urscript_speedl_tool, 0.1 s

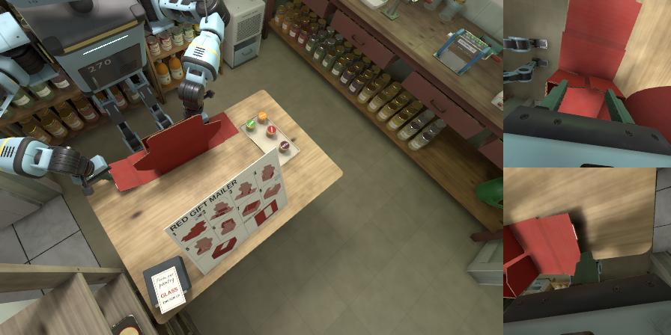R -458 909 337, 16 98 15, -80 21 -56, 0. L -132 862 553, 1 100 -1, 60 -2 -80, 69. Base. Camera 950, 9 91 40, 99 -10 0

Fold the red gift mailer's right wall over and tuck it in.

speedl(in_tool([-0.001, -0.046, -0.049, 0.68, 0.00, 0.02]), a=5) # right
rq_move(255) # right
speedl(in_tool([0.000, 0.000, 0.000, 0.00, 0.00, 0.00]), a=5) # left
rq_move(93) # left
set_base([0.000, 0.000, 0.00])
